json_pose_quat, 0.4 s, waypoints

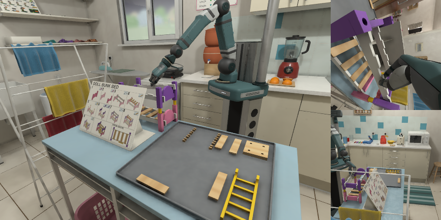R 558 -61 225, 28 -48 -83, 85 53 -2, 0, tips 16 38 124, 16 56 125, 7 44 66. Base. Camera 850 930 462, -32 -87 -37, -93 36 -4
{"arm": {"position": [0.558, -0.061, 0.225], "rotation": [0.251, 0.463, 0.837, -0.149], "gripper": 0.000, "thumb": [0.016, 0.038, 0.124], "index": [0.016, 0.056, 0.125], "middle": [0.007, 0.044, 0.066]}, "base": [0.000, 0.000, 0.000]}

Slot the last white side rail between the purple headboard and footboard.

{"arm": {"position": [0.559, -0.061, 0.223], "rotation": [0.255, 0.465, 0.834, -0.150], "gripper": 0.001, "thumb": [0.017, 0.049, 0.121], "index": [0.017, 0.046, 0.122]}, "base": [0.000, 0.000, -0.001]}
